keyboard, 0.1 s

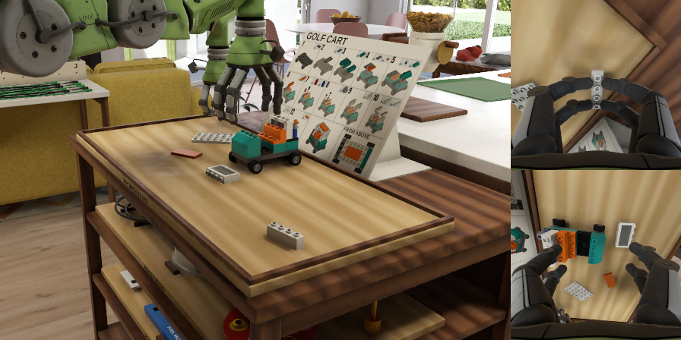R -8 263 1093, 0 100 0, -75 0 -66, 98, tips 19 -57 147, 18 57 147, -18 57 147, -18 -57 147. L -90 360 1437, 0 100 0, 45 0 89, 10, tips 18 14 131, 18 -12 130, -18 -12 131, -18 14 131. Base. Camera 404, 0 34 94, 100 -1 0

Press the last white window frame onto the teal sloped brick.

R> a5 f2 s5 q11 L> x10
